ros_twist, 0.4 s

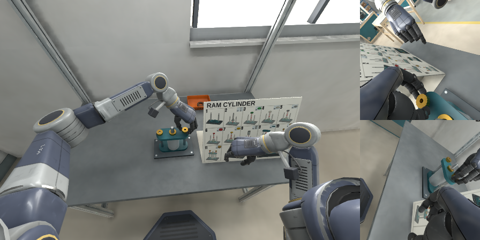R 312 -241 132, 0 0 -100, 34 94 0, 27, tips 15 18 124, 15 76 125, 6 44 74, -10 40 66, -22 39 60. L 466 -59 155, 1 0 -100, 39 92 0, 20, tips 16 -29 124, 24 -64 125, 6 -64 125, -10 -43 55, -22 -42 51. Base. Head -5 50. Camera 110 -7 648, 64 -5 -77, -9 -100 0

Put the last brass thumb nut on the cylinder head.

right_twist: {linear: {x: 0.000, y: -0.001, z: 0.000}, angular: {x: 0.00, y: 0.00, z: 0.00}}
right_gripper: {position: 0.027}
right_thumb: {thumb_x: 0.000, thumb_y: 0.000, thumb_z: 0.000}
right_index: {index_x: 0.000, index_y: 0.000, index_z: 0.000}
right_middle: {middle_x: 0.000, middle_y: 0.000, middle_z: 0.000}
right_ring: {ring_x: 0.000, ring_y: 0.000, ring_z: 0.000}
right_little: {little_x: 0.000, little_y: 0.000, little_z: 0.000}
left_twist: {linear: {x: 0.001, y: -0.001, z: 0.001}, angular: {x: 0.00, y: 0.02, z: -1.18}}
left_gripper: {position: 0.019}
left_thumb: {thumb_x: 0.001, thumb_y: 0.037, thumb_z: 0.011}
left_index: {index_x: 0.003, index_y: -0.022, index_z: 0.005}
left_middle: {middle_x: -0.001, middle_y: -0.024, middle_z: 0.010}
left_ring: {ring_x: 0.000, ring_y: 0.000, ring_z: 0.000}
left_little: {little_x: 0.000, little_y: 0.000, little_z: 0.000}
cmd_vel: {linear: {x: 0.000, y: 0.000}, angular: {z: 0.000}}
head: {pan: 0.00, tilt: 0.00}
